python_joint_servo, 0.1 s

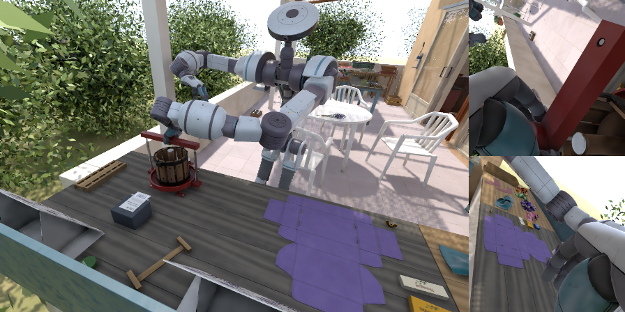R joints 46 93 -31 128 139 -55 -61, 427 -279 400, 4 30 -95, 12 95 30, 48, tips 21 24 153, 30 92 154, 6 93 155. L joints 86 7 -72 70 113 -81 -115, 660 -252 275, 14 -50 -85, 96 29 -1, 27, tips 22 -35 153, 30 -83 154, 6 -82 155. Torso joints 541. Base. Camera 1170 630 743, -65 -57 -49, -67 74 4
right.servo_j([0.801, 1.629, -0.544, 2.238, 2.423, -0.966, -1.070])
right.gripper.move(0.048)
right.move_thumb(0.021, 0.024, 0.153)
right.move_index(0.030, 0.092, 0.154)
right.move_middle(0.006, 0.093, 0.155)
left.servo_j([1.502, 0.117, -1.259, 1.218, 1.974, -1.420, -2.012])
left.gripper.move(0.027)
left.move_thumb(0.022, -0.035, 0.153)
left.move_index(0.030, -0.083, 0.154)
left.move_middle(0.006, -0.082, 0.155)
torso.move(0.541)
base.move(0.000, 0.000, 0.000)

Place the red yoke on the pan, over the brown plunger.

right.servo_j([0.800, 1.630, -0.545, 2.240, 2.423, -0.964, -1.071])
right.gripper.move(0.049)
right.move_middle(0.006, 0.092, 0.155)
left.servo_j([1.497, 0.120, -1.262, 1.221, 1.973, -1.416, -2.015])
left.gripper.move(0.013)
left.move_thumb(0.022, -0.068, 0.140)
left.move_index(0.029, -0.061, 0.147)
left.move_middle(0.007, -0.067, 0.149)
